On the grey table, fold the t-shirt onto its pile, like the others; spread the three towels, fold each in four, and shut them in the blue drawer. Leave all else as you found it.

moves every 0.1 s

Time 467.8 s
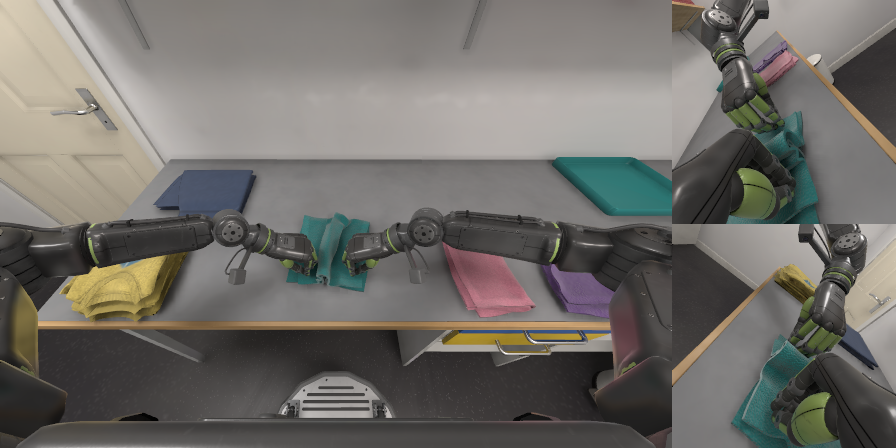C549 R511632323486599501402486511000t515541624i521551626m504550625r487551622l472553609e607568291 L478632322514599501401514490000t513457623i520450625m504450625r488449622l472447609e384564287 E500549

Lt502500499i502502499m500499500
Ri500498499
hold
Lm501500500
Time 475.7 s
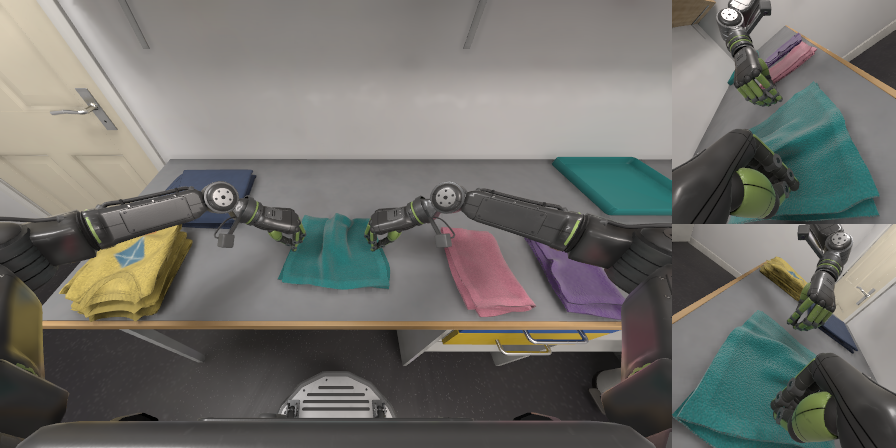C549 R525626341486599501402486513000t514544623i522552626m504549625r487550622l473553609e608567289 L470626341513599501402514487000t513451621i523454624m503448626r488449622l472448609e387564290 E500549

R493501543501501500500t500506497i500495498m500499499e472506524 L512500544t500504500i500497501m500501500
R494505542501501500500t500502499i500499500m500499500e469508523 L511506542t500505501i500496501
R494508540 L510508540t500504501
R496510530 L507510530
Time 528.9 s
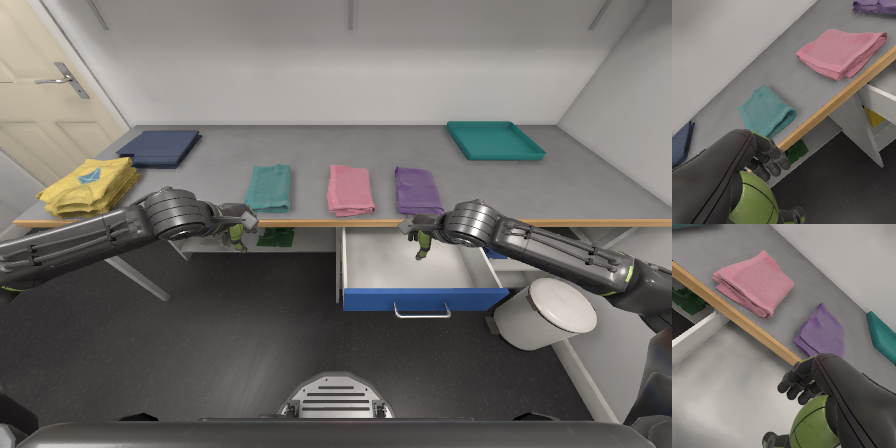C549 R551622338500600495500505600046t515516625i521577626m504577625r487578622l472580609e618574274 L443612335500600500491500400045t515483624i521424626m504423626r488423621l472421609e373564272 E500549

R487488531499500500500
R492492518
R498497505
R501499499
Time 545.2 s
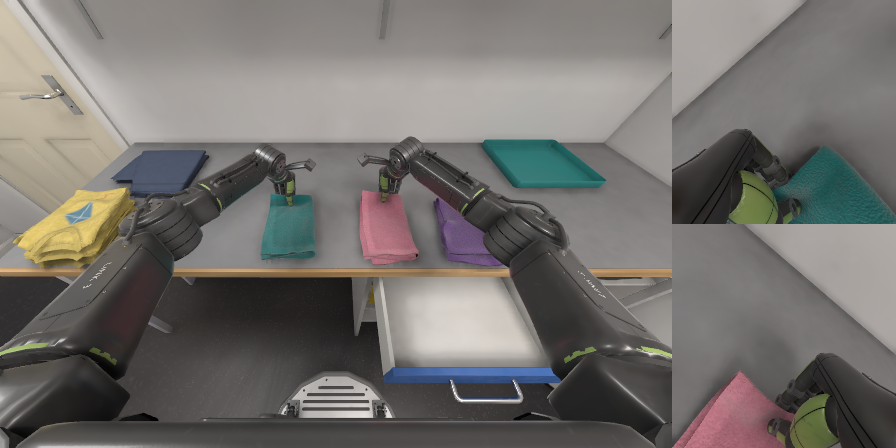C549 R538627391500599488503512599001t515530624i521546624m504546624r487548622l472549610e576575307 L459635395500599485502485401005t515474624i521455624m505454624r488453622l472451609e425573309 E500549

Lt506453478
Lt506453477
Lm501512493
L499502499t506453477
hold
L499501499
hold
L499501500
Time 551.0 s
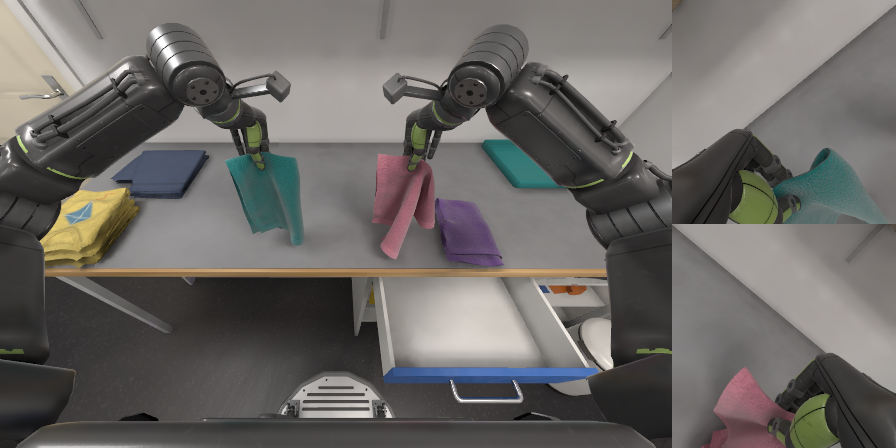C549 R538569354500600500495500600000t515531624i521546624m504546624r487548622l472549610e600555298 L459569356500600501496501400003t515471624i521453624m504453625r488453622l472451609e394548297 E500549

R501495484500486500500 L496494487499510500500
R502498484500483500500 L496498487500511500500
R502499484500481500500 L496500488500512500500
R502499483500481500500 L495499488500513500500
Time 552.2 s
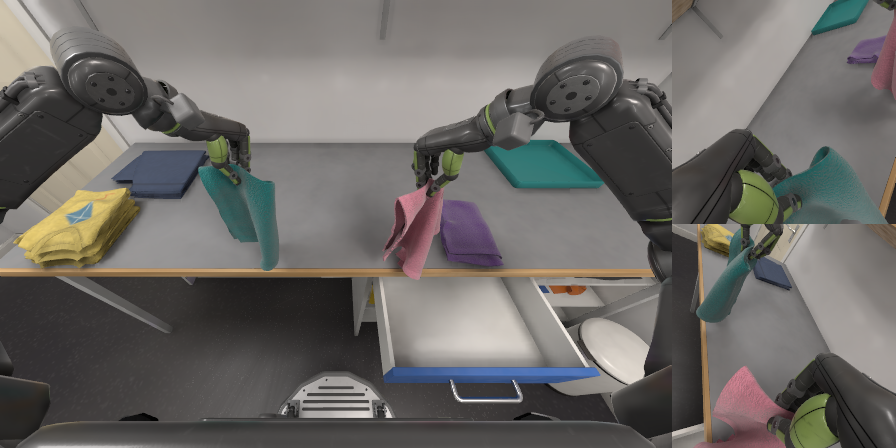C549 R540570332500600500424500565000t517532624i521547625m504545624r487548622l472549610e614559284 L451569342500600500445500417003t517470624i521452625m504453625r488453622l472451609e380551283 E500549

R501501481500484500500 L492499491499511500500
R502501482500484500500 L492498492500511500500
R502501482499485500500 L492498492500510500500
R501502482499485500500 L492499492500509500500
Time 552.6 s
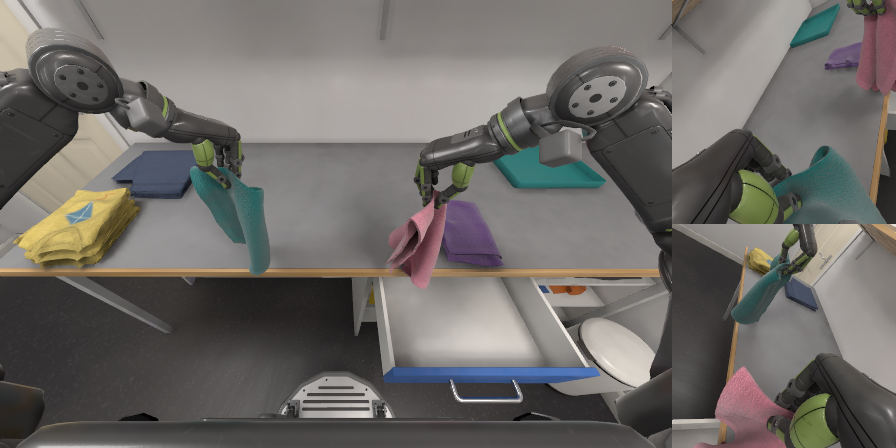C549 R541571325500600500411500545000t517532624i521548625m504545624r487548622l472549610e616561281 L448569338500600500432500426003t518470624i521452625m504453625r488453622l472451609e377552279 E500549

R501502482500485500500 L492499492500509500500
R502502482500486500500 L493499493500510500500i496525486
R502503483500487500500 L493499493500509500500
R502503483500487500500 L493499494500508501500t503456477
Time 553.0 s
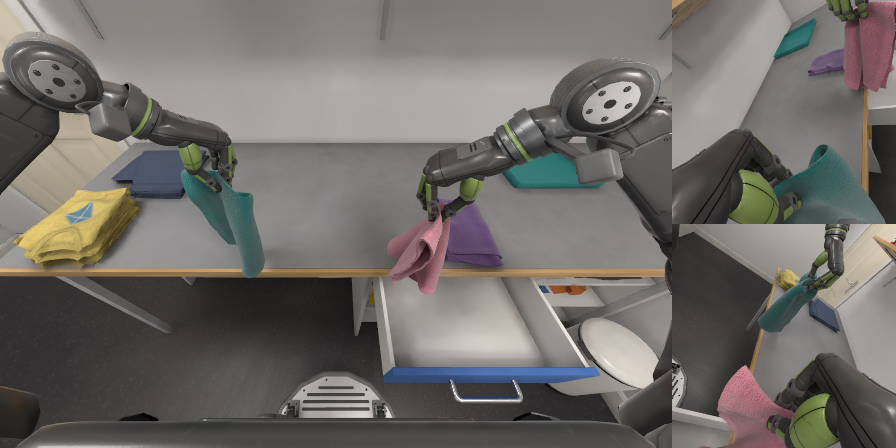C549 R541572317500600500403500525000t518533624i521548625m504545624r487548622l472549610e618562279 L444569336501600500423500436003t518470624i521452625m504453625r488453622l472451609e375553276 E500549

R501502483500488500500 L492499494500508501500t503456476i496525486
R501502484500489500500 L492499494500508500500
R501503485500489500500 L493499495500508500500
R502503485499489500500 L494499496500507500500
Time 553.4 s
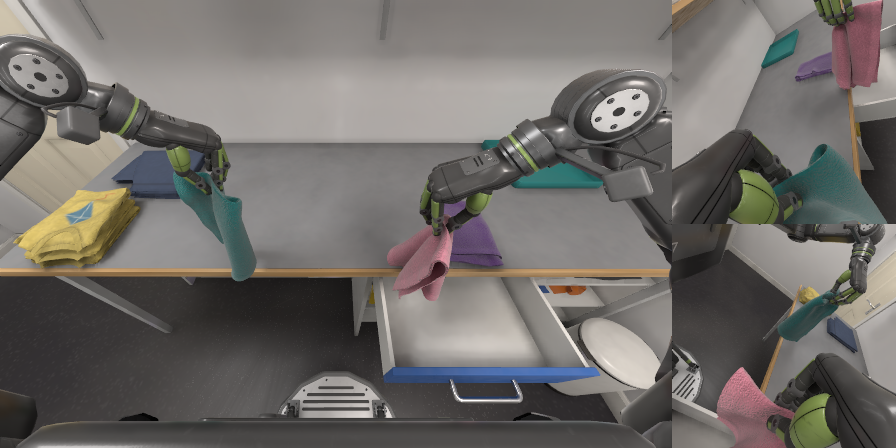C548 R542574311500600500400500507000t518533624i521548625m504544624r487548622l472549610e619564277 L441569334500600500416500446002t519470624i521452625m504453625r488453622l472451609e374554274 E500549

R502502487499490500500 L494498496500506500500
R501501492
L499499498
R500499498500500500500
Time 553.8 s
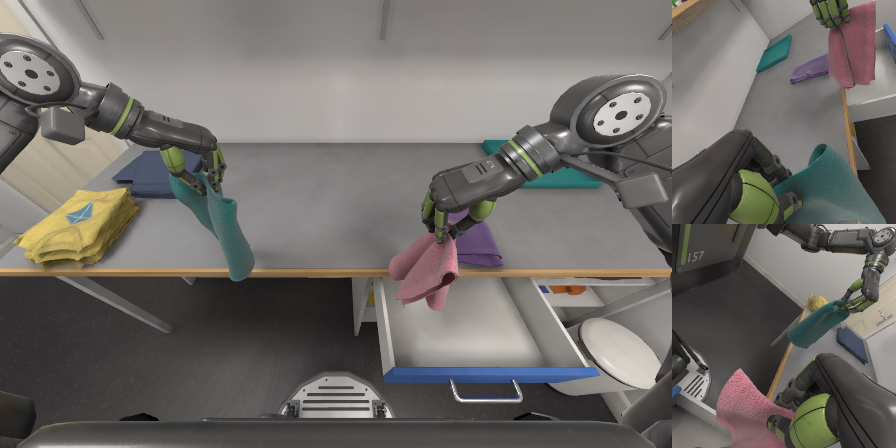C549 R542574308500600500400500500000t518533624i521548625m504544624r487548622l472549610e619564276 L440569333501600500414500450002t519470624i521452625m504454625r488453622l472451609e373554273 E500549

R500499499
hold
hold
hold
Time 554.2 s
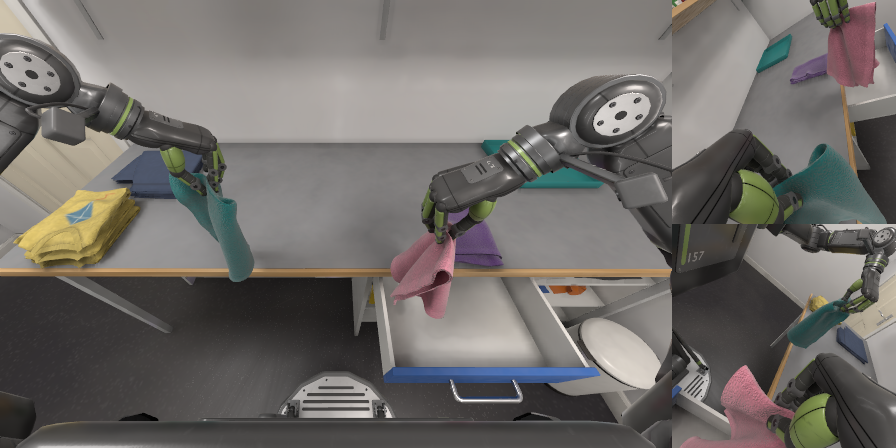C549 R542575308500600499400500500000t518533624i521548625m504544624r487548622l472549610e619565276 L440569333500600500414500450002t519470624i521452625m504454625r488453622l472451609e373554273 E500549

hold
hold
hold
hold
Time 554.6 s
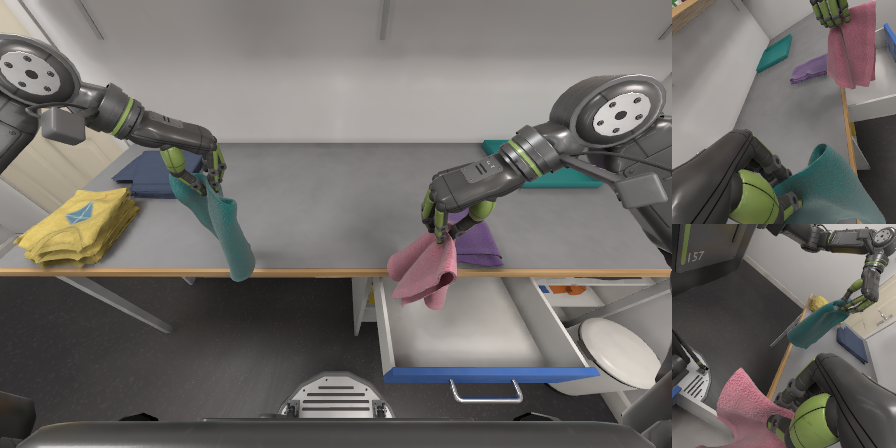C549 R542575308500600499400500500000t518533624i521548625m504544624r487548622l472549610e619565276 L440569333500600500414500450002t519470624i521452625m504454625r488453622l472451609e373554273 E500549

hold
hold
hold
hold
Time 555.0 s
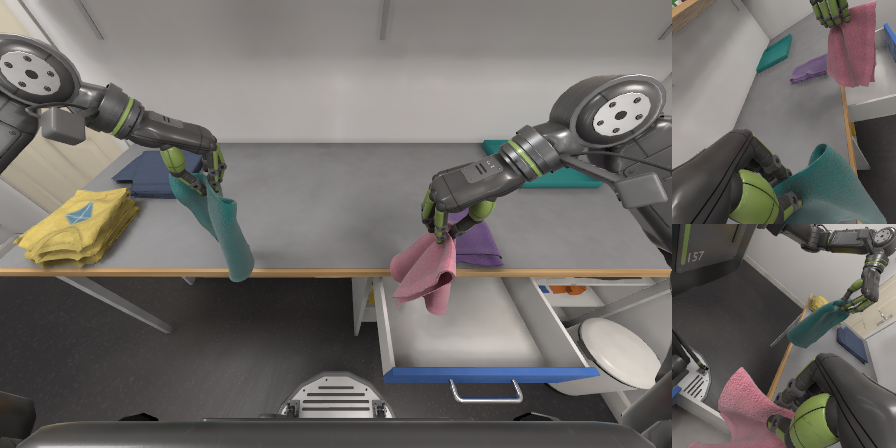C549 R542574308500600499400500500000t518533624i521548625m504544624r487548622l472549610e619565276 L440569333500600500414500450002t519470624i521452625m504454625r488453622l472451609e373554273 E500549

hold
hold
hold
hold
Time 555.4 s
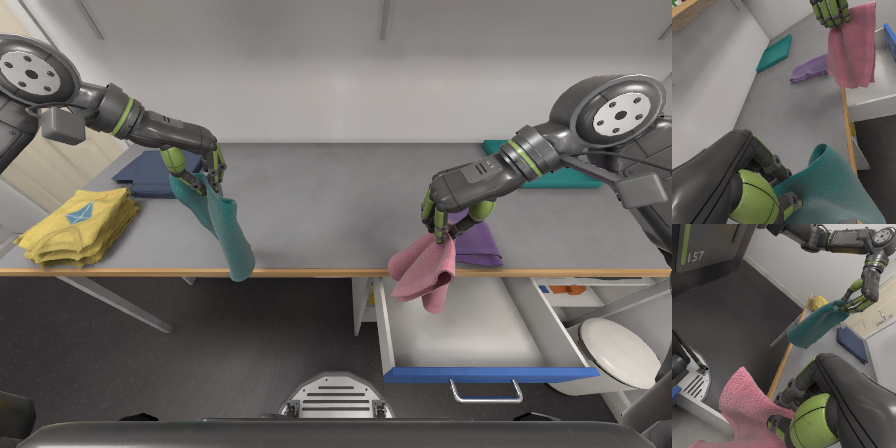C549 R542574308500600499400500500000t518533624i521548625m504544624r487548622l472549610e619565276 L440569333500600500414500450002t519470624i521452625m504454625r488453622l472451609e373554273 E500549

hold
hold
hold
hold
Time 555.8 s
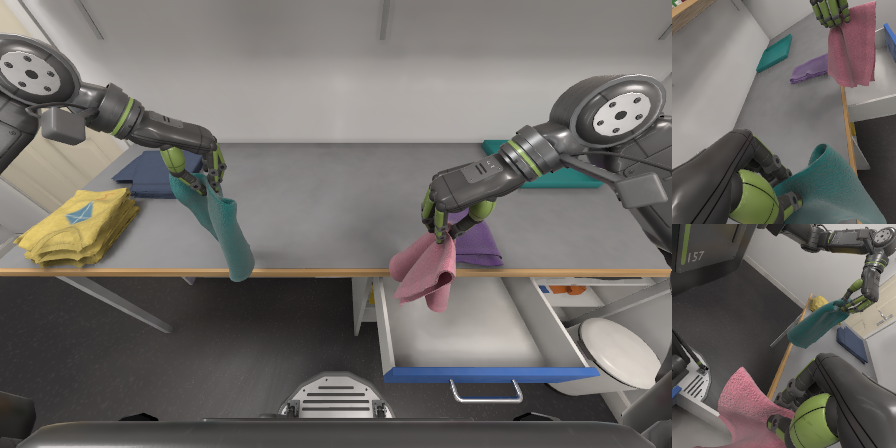C549 R542574308500600499400500500000t518533624i521548625m504544624r487548622l472549610e619565276 L440569333500600500414500450002t519470624i521452625m504454625r488453622l472451609e373554273 E500549

hold
hold
hold
hold
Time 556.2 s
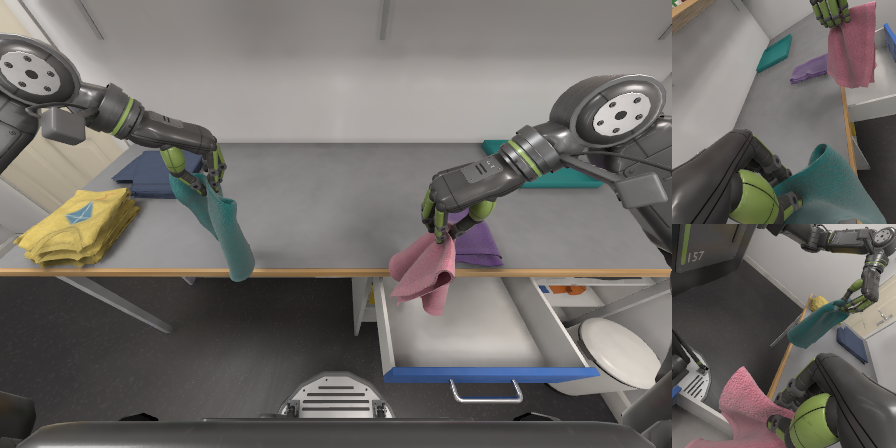C549 R542574308500600499400500500000t518533624i521548625m504544624r487548622l472549610e619565276 L440569333500600500414500450002t519470624i521452625m504454625r488453622l472451609e373554273 E500549

hold
hold
hold
hold
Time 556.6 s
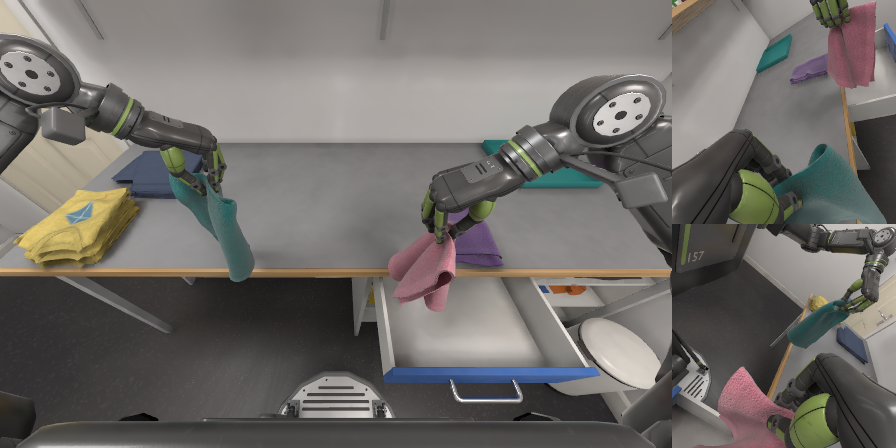C549 R542574308500600499400500500000t518533624i521548625m504544624r487548622l472549610e619565276 L440569333500600500414500450002t519470624i521452625m504454625r488453622l472451609e373554273 E500549

hold
hold
hold
hold
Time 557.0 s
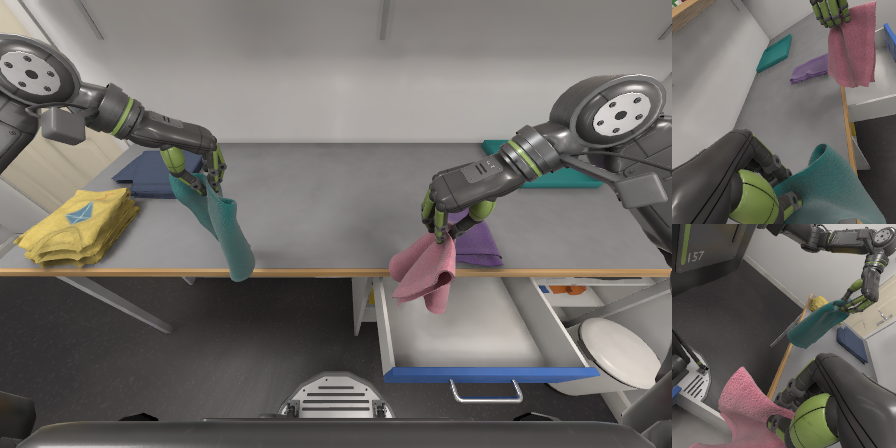C549 R542574308500600499400500500000t518533624i521548625m504544624r487548622l472549610e619565276 L440569333500600500414500450002t519470624i521452625m504454625r488453622l472451609e373554273 E500549

hold
hold
hold
hold
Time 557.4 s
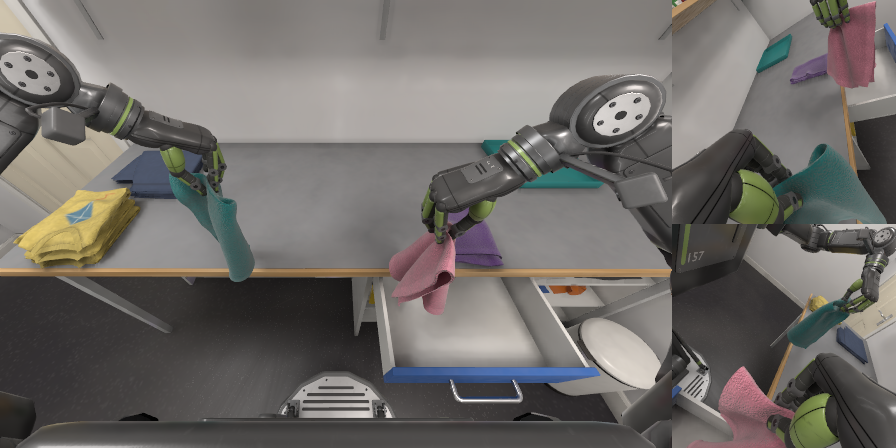C549 R542574308500600499400500500000t518533624i521548625m504544624r487548622l472549610e619565276 L440569333500600500414500450002t519470624i521452625m504454625r488453622l472451609e373554273 E500549

hold
hold
hold
hold
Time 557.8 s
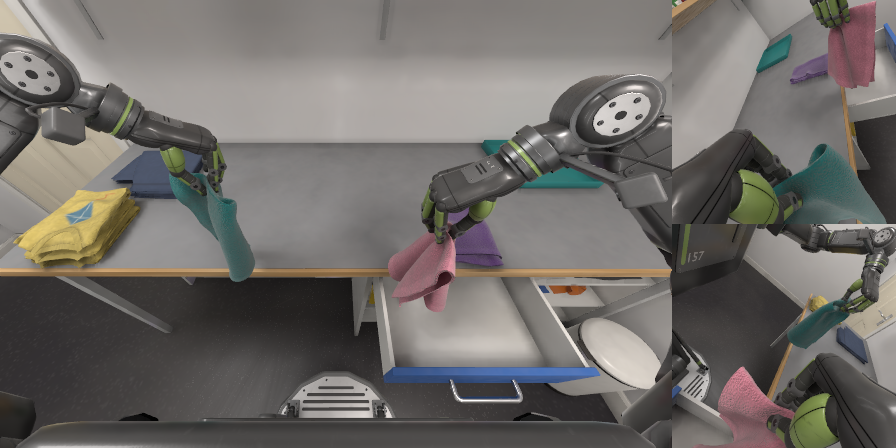C549 R542574308500600499400500500000t518533624i521548625m504544624r487548622l472549610e619565276 L440569333500600500414500450002t519470624i521452625m504454625r488453622l472451609e373554273 E500549

hold
hold
hold
hold
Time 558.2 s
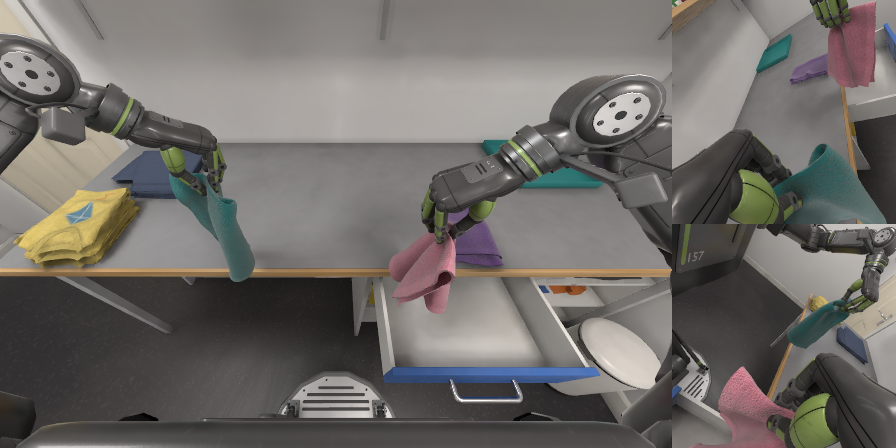C549 R542574308500600499400500500000t518533624i521548625m504544624r487548622l472549610e619565276 L440569333500600500414500450002t519470624i521452625m504454625r488453622l472451609e373554273 E500549

hold
hold
hold
hold
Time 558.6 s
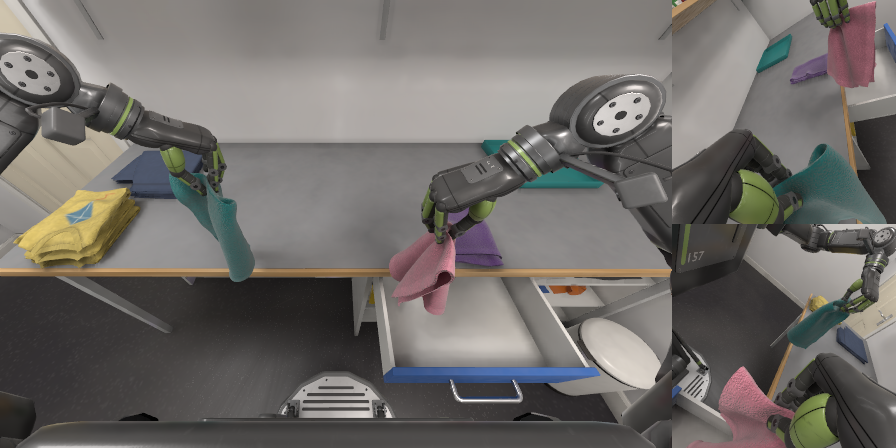C549 R542574308500600499400500500000t518533624i521548625m504544624r487548622l472549610e619565276 L440569333500600500414500450002t519470624i521452625m504454625r488453622l472451609e373554273 E500549

hold
hold
hold
hold
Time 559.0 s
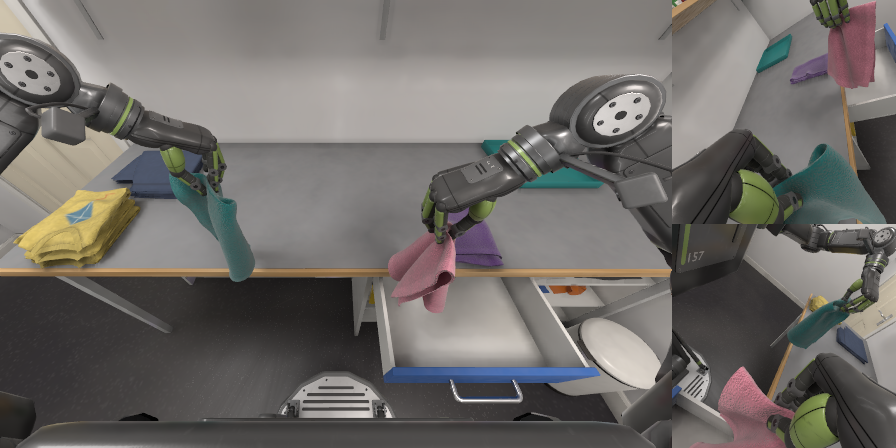C549 R542574308500600499400500500000t518533624i521548625m504544624r487548622l472549610e619565276 L440569333500600500414500450002t519470624i521452625m504454625r488453622l472451609e373554273 E500549

hold
hold
hold
hold
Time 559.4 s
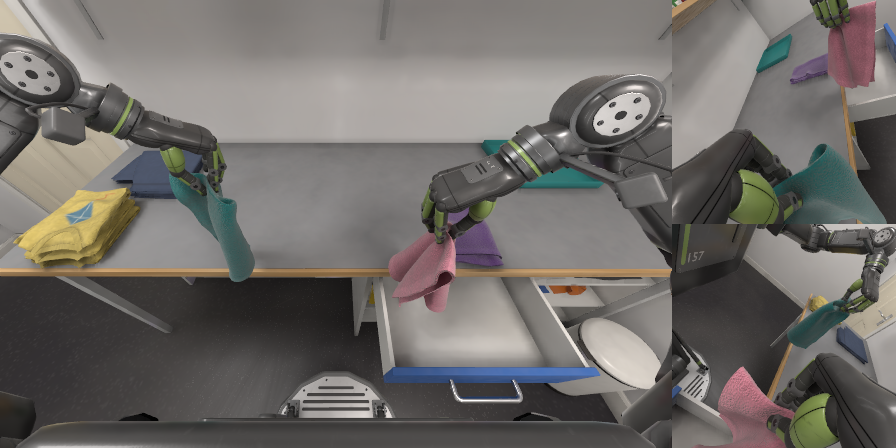C549 R542574308500600499400500500000t518533624i521548625m504544624r487548622l472549610e619565276 L440569333500600500414500450002t519470624i521452625m504454625r488453622l472451609e373554273 E500549

hold
hold
hold
hold
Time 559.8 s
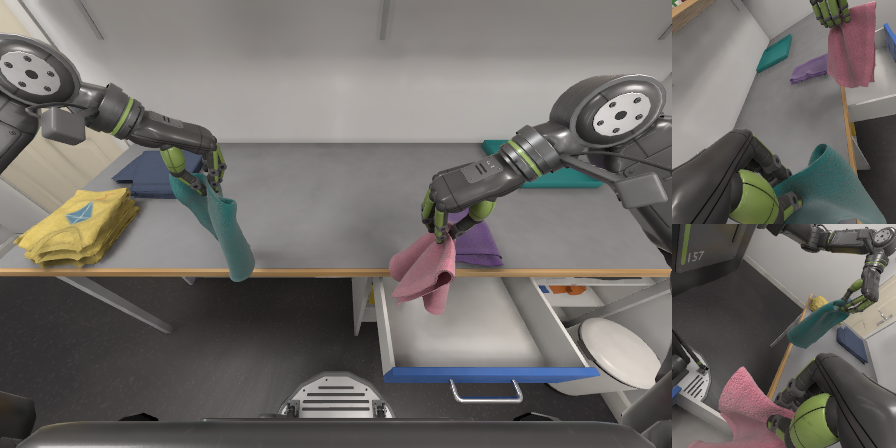C549 R542574308500600499400500500000t518533624i521548625m504544624r487548622l472549610e619565276 L440569333500600500414500450002t519470624i521452625m504454625r488453622l472451609e373554273 E500549

hold
R508496502501504499500 L507500493500504501500
R515493505501508499500 L514501488500507502500
R521490506500511500500 L518501484500508502500e503496506
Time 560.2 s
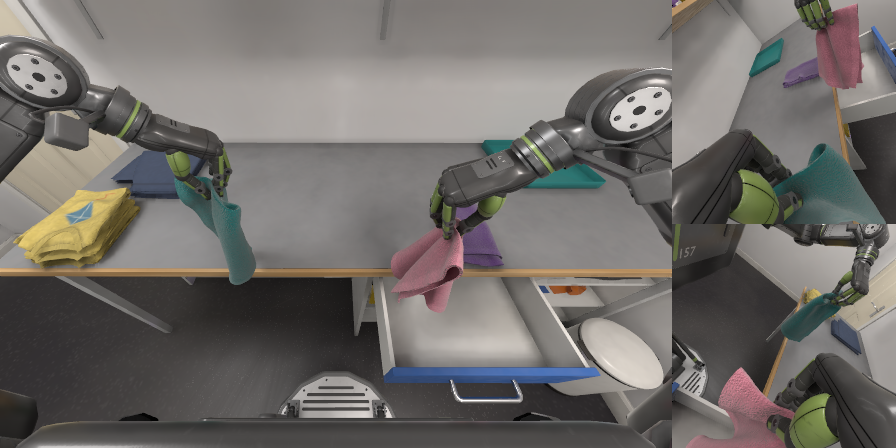C549 R546573310500600500400500508000t518533624i521548625m504544624r487548622l472549610e621563274 L443569330499600500411499455002t519470624i521452625m504454625r488453622l472451609e374554274 E500549

R523489507500512500500e511491483 L521500482499509501500
R525488509500513500500 L523501480499511501500
R527487510500515500500 L524502480500512502500
R528488510500516500500 L524503479500511502500
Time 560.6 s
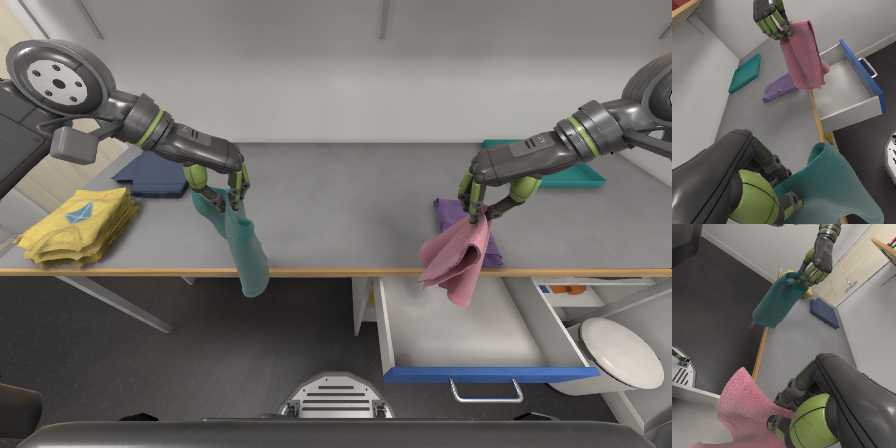C548 R558568314500600500405500530000t517533624i521548625m504545624r487548622l472549610e625559266 L453570322496600500404496471002t519470624i521452625m504454625r488453622l472451609e376553278 E500549

R528488511500516500500 L525502478499511502500
R527488510500515500500 L525502479499512502500
R527487510501515499500 L524502479499512502500
R525488509501514499500 L522502480499511502500
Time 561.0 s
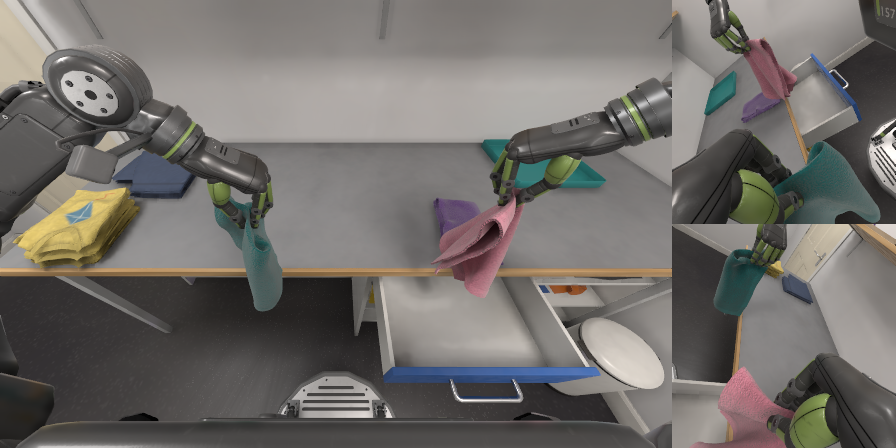C548 R570563320500600500414500551000t517533624i521548625m504545624r487548622l472549610e627556260 L464571313493600499401493488002t520470624i521452625m505454625r488453622l472451609e380553284 E500549

R523489508500513500500 L520502482500509501500
R520490507500511500500 L517501484500508501500
R516492505500510499500 L514501486500507501500
R508495503 L508500492499504501500
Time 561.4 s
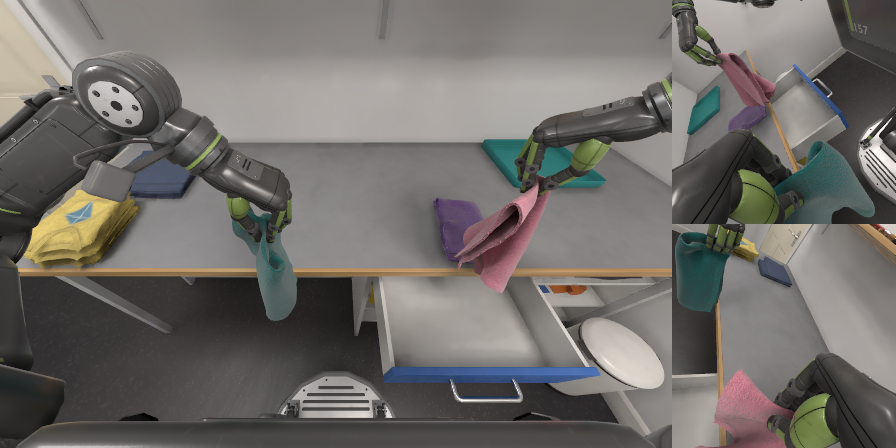C548 R578559323500600500423500564000t517533624i521548625m504545624r487548622l472549610e628555258 L471572307491600500400491499002t520469624i521452625m505455625r488453622l472451609e385553290 E500549

L502499497
R499498499500500500500
hold
hold
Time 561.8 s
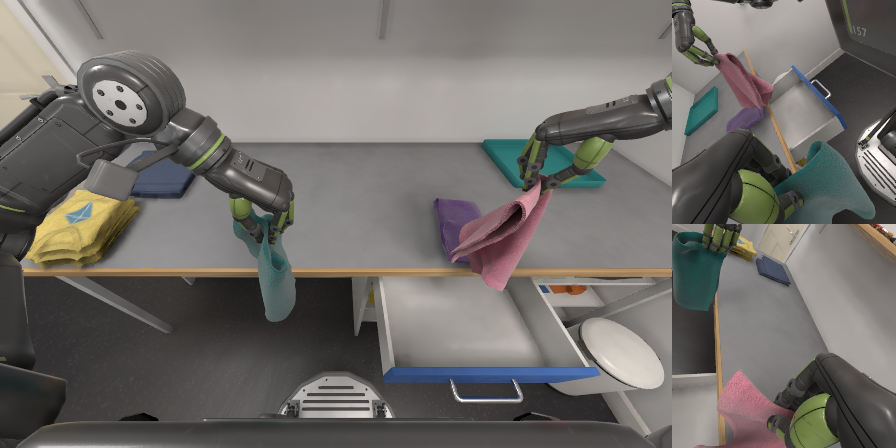C548 R578559323500600500423500564000t517533624i521548625m504545624r487548622l472549610e628555258 L471572306491600499400491500002t520469624i521452625m505455625r488453622l472451609e386553291 E500549

hold
R498499499
L498499499
hold
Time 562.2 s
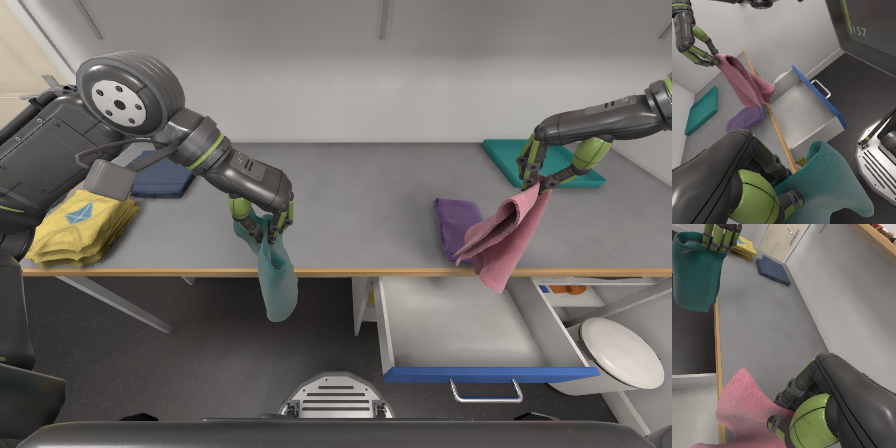C548 R578559323500600500423500564000t517533624i521548625m504545624r487548622l472549610e628555258 L471572307491600499400491500002t520469624i521452625m505455625r488453622l472451609e386553291 E500549

L499499499501501500500
hold
L499499499500500500500
hold
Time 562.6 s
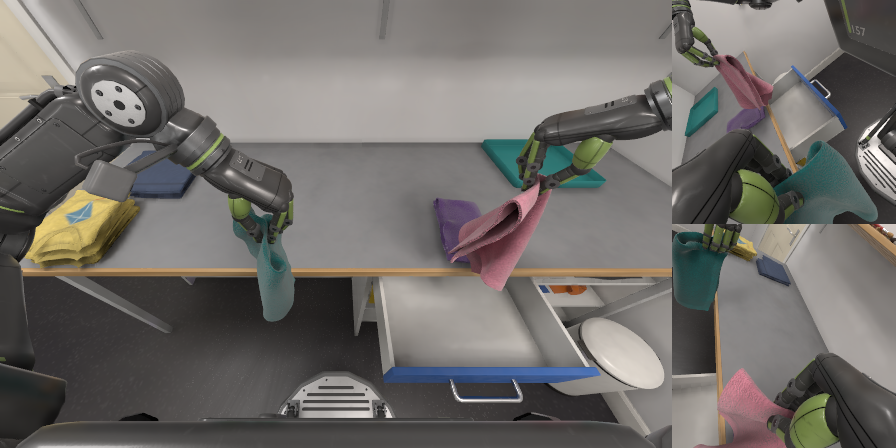C548 R578559323500600500423500564000t517533624i521548625m504545624r487548622l472549610e628555258 L471572307491600500400491500002t520469624i521451625m505455625r488453622l472451609e386553291 E500549

hold
hold
hold
B500499500
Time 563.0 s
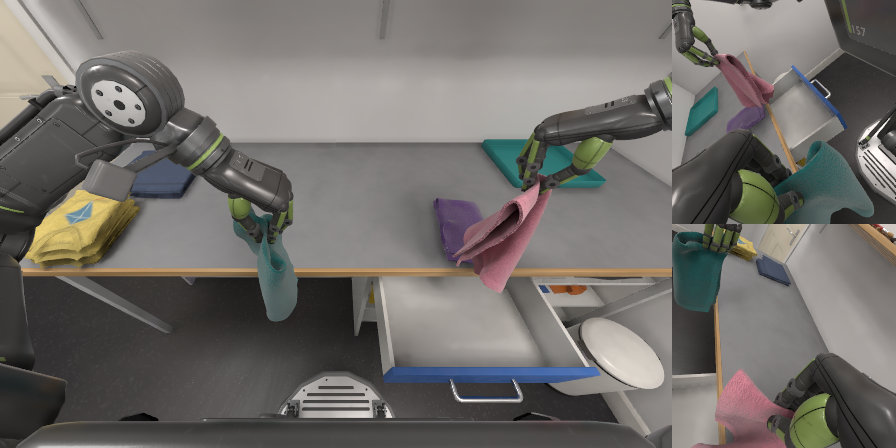C548 R578559323500600500423500564000t517533624i521548625m504545624r487548622l472549610e628555258 L471572307491600500400491500002t520469624i521451625m505455625r488453622l472451609e386553291 E500549

B499494500
B498485500
R502499498 B497475500
B496466500
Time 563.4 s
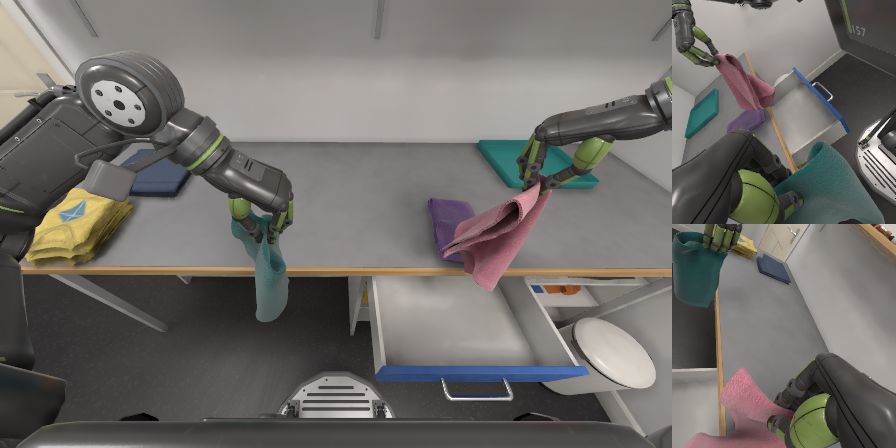C549 R579559323501600500423500564000t517533624i521548625m504545624r487548622l472549610e628555258 L472572307492600500400492500002t520469624i521451625m505455625r488453622l472451609e386553291 E500549

B495458500
B495452501
B494447501
B494443500
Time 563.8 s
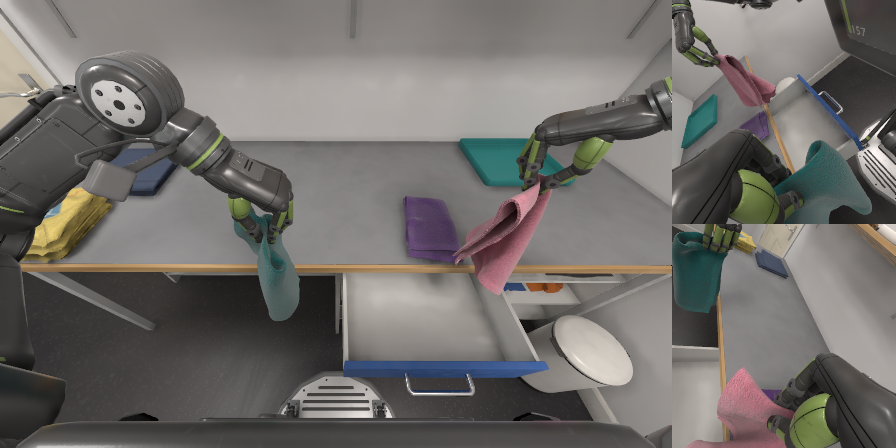C549 R578559323500600500423500564000t517533624i521548625m504545624r487548622l472549610e626555258 L471572307491600500400491500002t520469624i521451625m505455625r488453622l472451609e383553291 E500549

B493442500
B493441500
B493441501
B494444501
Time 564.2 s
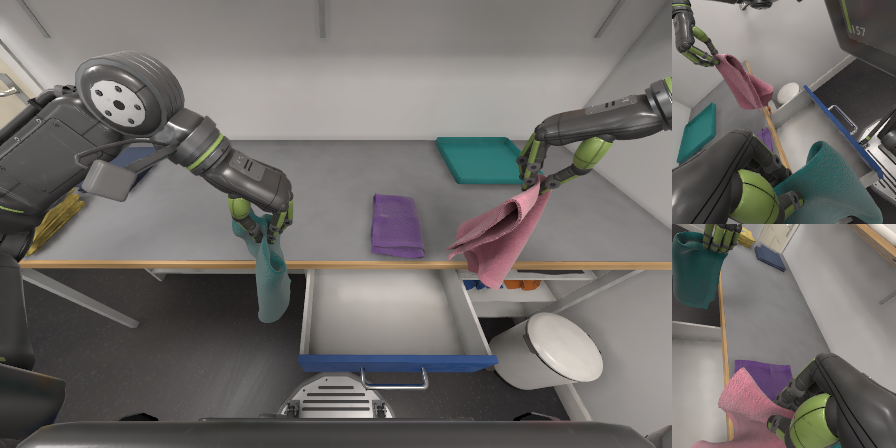C548 R578559323500600500423500564000t517533624i521548625m504545624r487548622l472549610e625555258 L471572307491600500400491500002t520469624i521451625m505455625r488453622l472451609e382553291 E500549

B494449500
B495454500
B495460500
B496468500
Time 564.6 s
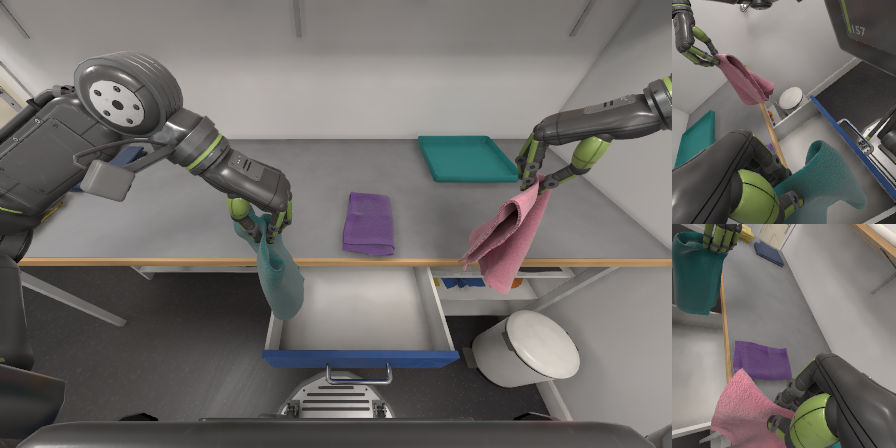C549 R578559323500600500423500564000t517533624i521548625m504545624r487548622l472549610e625555258 L470572307491600500400491500002t520469624i521451625m505455625r488453622l472451609e383553291 E500549

B497477500
B499486501
hold
hold
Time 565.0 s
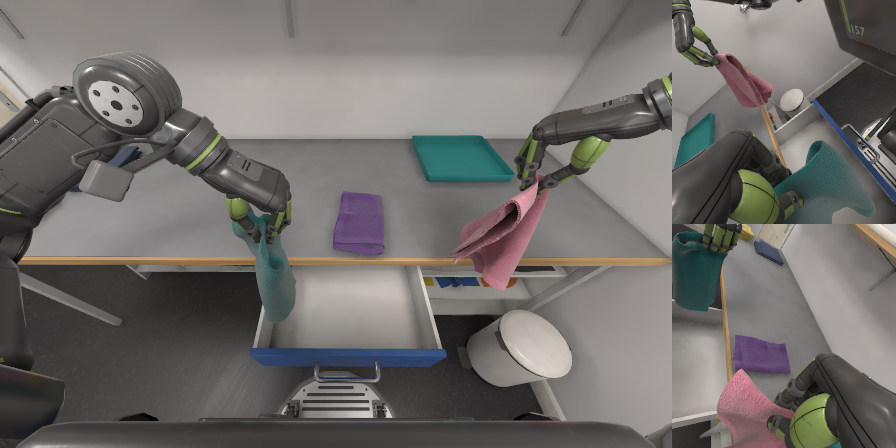C548 R577559323500600500423500564000t517533624i521548625m504545624r487548622l472549610e627555258 L470572307491600500400491500002t520469624i521451625m505455625r488453622l472451609e384553290 E500549

hold
hold
hold
hold
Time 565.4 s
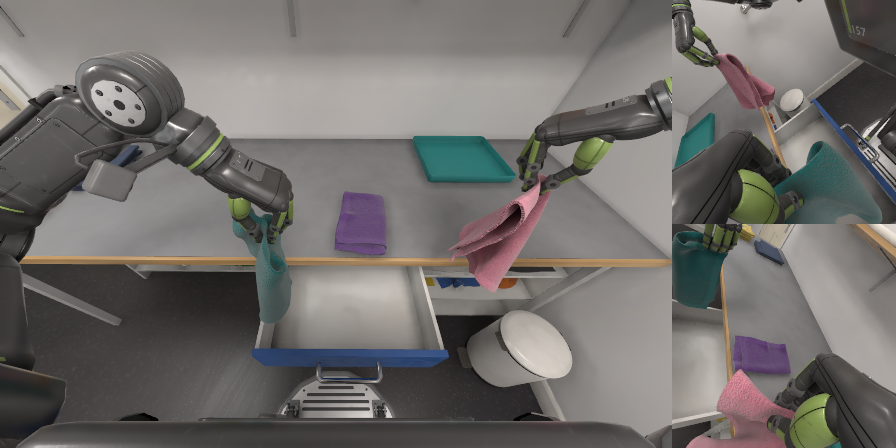C548 R578559323500600500423500564000t517533624i521548625m504545624r487548622l472549610e628555258 L471572307491600500400491500002t520469624i521451625m505455625r488453622l472451609e386553291 E500549

hold
hold
hold
hold
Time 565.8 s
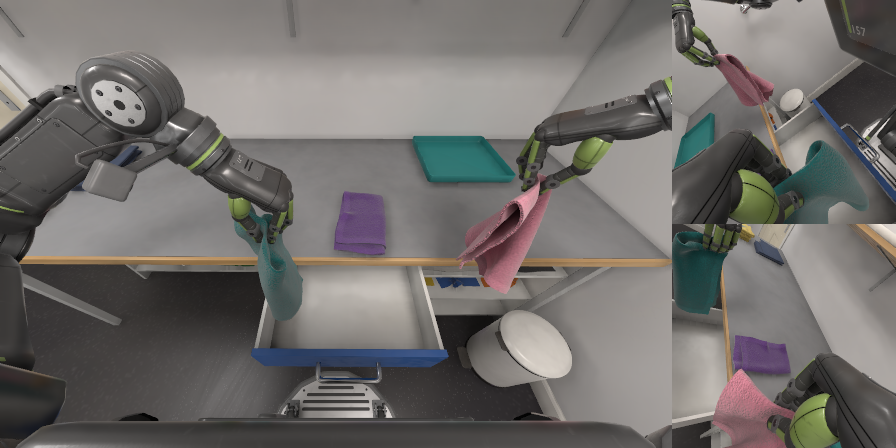C548 R578559323500600500423500564000t517533624i521548625m504545624r487548622l472549610e628555258 L471572307491600500400491500002t520469624i521451625m505455625r488453622l472451609e386553291 E500549

hold
hold
hold
hold
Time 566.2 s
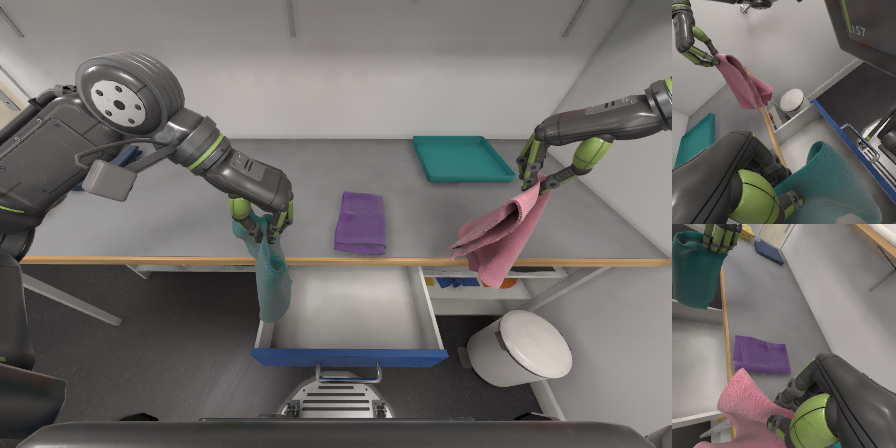C548 R578559323500600500423500564000t517533624i521548625m504545624r487548622l472549610e628555258 L471572307491600500400491500002t520469624i521451625m505455625r488453622l472451609e386553291 E500549

hold
hold
hold
hold
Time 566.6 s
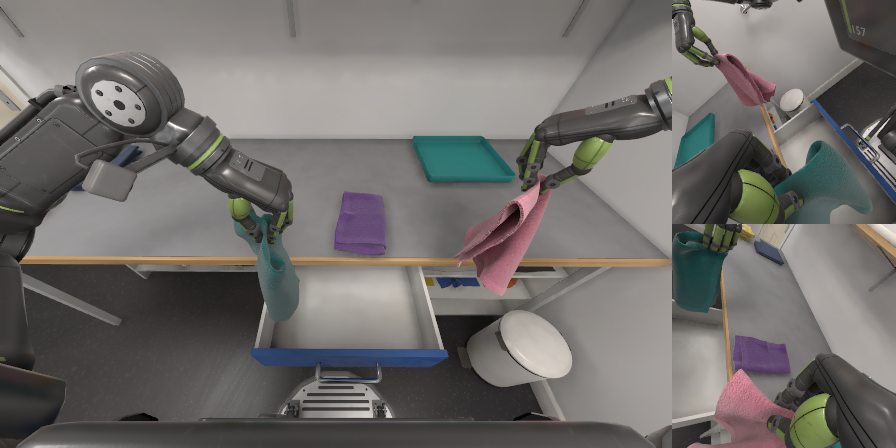C548 R578559323500600500423500564000t517533624i521548625m504545624r487548622l472549610e628555258 L471572307491600500400491500002t520469624i521451625m505455625r488453622l472451609e386553291 E500549

hold
hold
hold
hold
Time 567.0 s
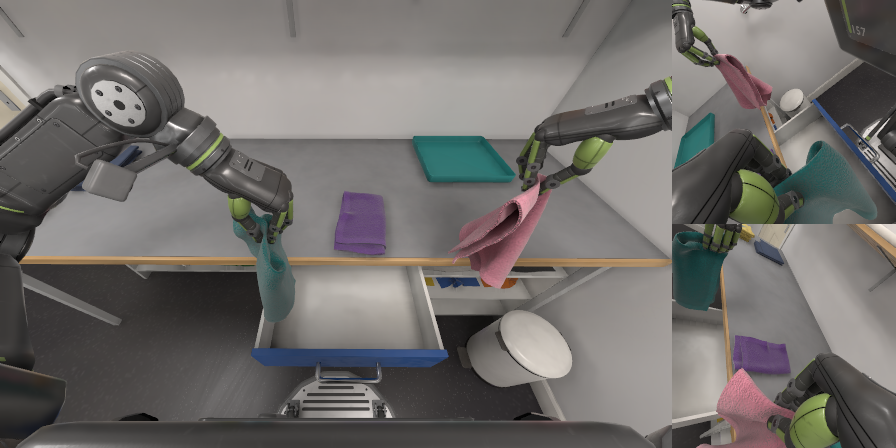C548 R578559323500600500423500564000t517533624i521548625m504545624r487548622l472549610e628555258 L471572307491600500400491500002t520469624i521451625m505455625r488453622l472451609e386553291 E500549

hold
hold
hold
hold
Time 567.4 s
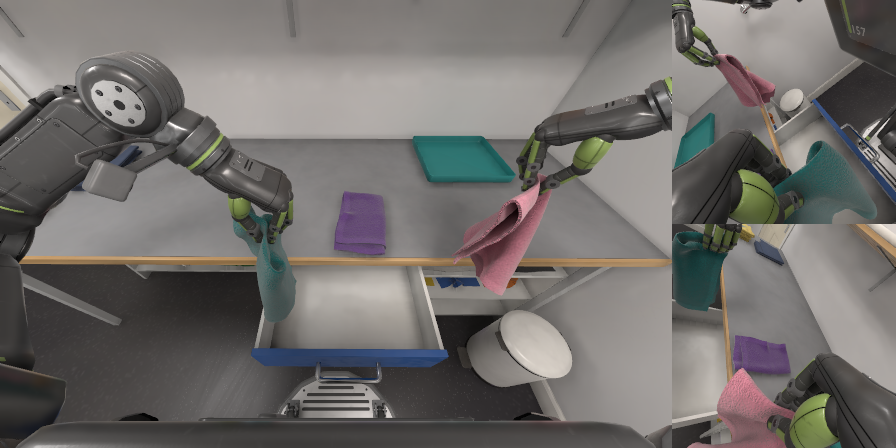C548 R578559323500600500423500564000t517533624i521548625m504545624r487548622l472549610e628555258 L471572307491600500400491500002t520469624i521451625m505455625r488453622l472451609e386553291 E500549

hold
hold
hold
hold
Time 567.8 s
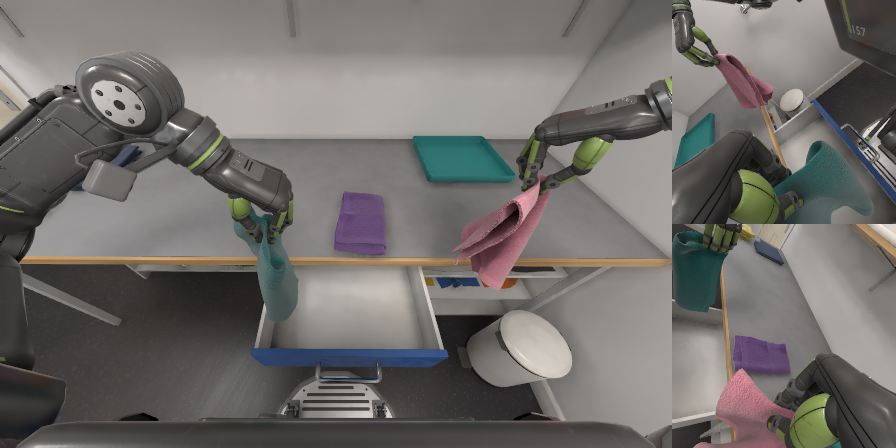C548 R578559323500600500423500564000t517533624i521548625m504545624r487548622l472549610e628555258 L471572307491600500400491500002t520469624i521451625m505455625r488453622l472451609e386553291 E500549

hold
hold
hold
hold
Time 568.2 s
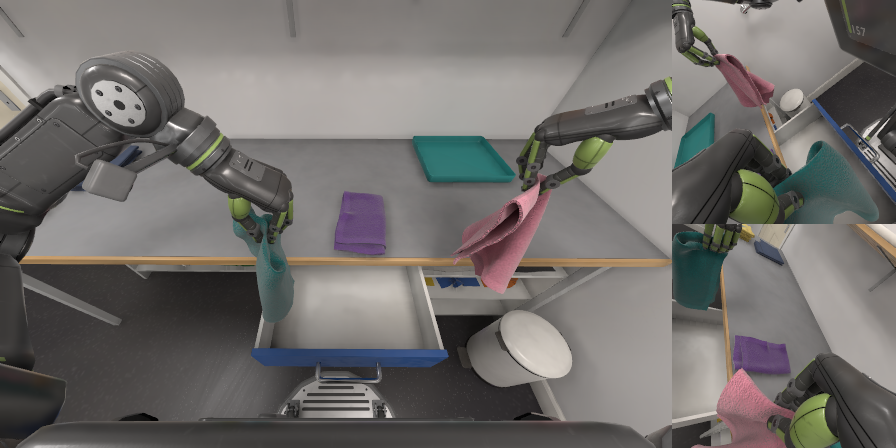C548 R578559323500600500423500564000t517533624i521548625m504545624r487548622l472549610e628555258 L471572307491600500400491500002t520469624i521451625m505455625r488453622l472451609e386553291 E500549

hold
hold
hold
hold
